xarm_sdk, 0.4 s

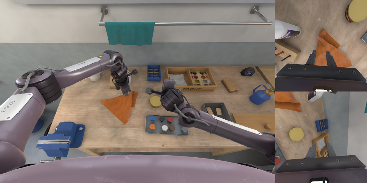R 515 -144 207, 77 -7 -63, 62 -10 78, 34. L 564 78 80, 8 -6 -100, -89 -45 -4, 34. Base. Head 0 56. Camera 128 -1 739, 56 0 -83, 0 -100 0
right.set_servo_cartesian([515.5, -144.0, 206.8, 129.0, -2.0, 83.2])
right.set_gripper_position(262)
left.set_servo_cartesian([563.6, 78.1, 80.5, -177.7, -5.0, -63.5])
left.set_gripper_position(262)
base.move(0.0, 0.0, 0.0)
head.move(0.0, 56.0)

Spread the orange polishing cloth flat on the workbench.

right.set_servo_cartesian([480.1, -82.3, 158.1, 142.5, -2.1, 76.4])
left.set_servo_cartesian([553.5, 121.2, 82.1, -176.9, -3.8, -81.2])
